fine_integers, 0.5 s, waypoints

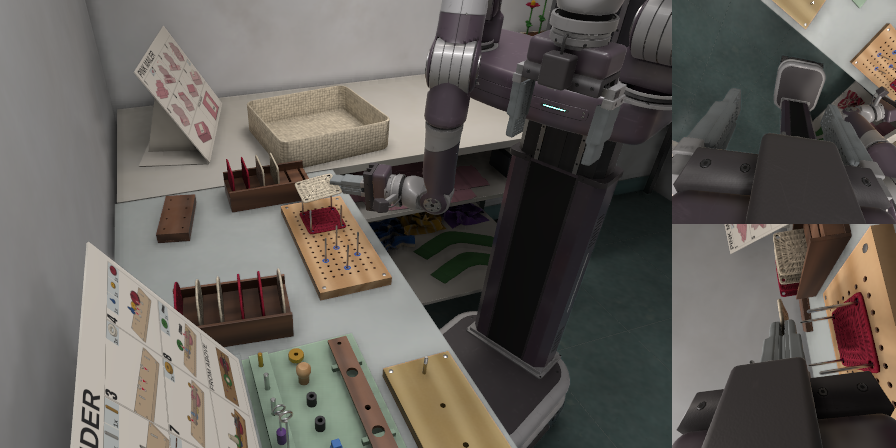R 348 -284 110, 42 -90 -10, -10 6 -99, 4. L 429 198 419, 0 0 -100, 0 -100 0, 94. Base. Camera 1049 457 718, -56 -59 -58, -73 68 1
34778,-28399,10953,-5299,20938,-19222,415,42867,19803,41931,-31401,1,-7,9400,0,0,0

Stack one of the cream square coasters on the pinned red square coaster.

34739,-27268,9553,-4564,20129,-19462,13,42867,19803,41931,-31399,4,-31,9400,33,-8,1
